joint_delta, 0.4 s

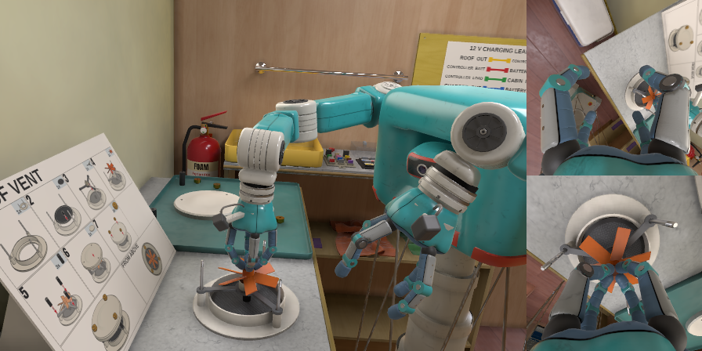R joints 89 6 -69 50 -100 89 -17, 523 46 86, 4 -1 -100, -20 -98 1, 7, tips 0 -9 121, 12 0 122, 0 12 122, -11 0 122. L joints 49 80 -32 130 -100 79 61, 436 293 190, 42 -19 -89, 91 5 42, 90, tips 0 52 124, 51 0 123, 0 -51 123, -51 0 123. Torso joints 387. Base. Camera 727 672 454, -32 -90 -29, -95 31 6

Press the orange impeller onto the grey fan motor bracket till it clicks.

R503505502507503505496530t500484503i515500502m500514502r484500502 L500500500500500500500501t500500500i500500500m500500500r500500500 B500500500
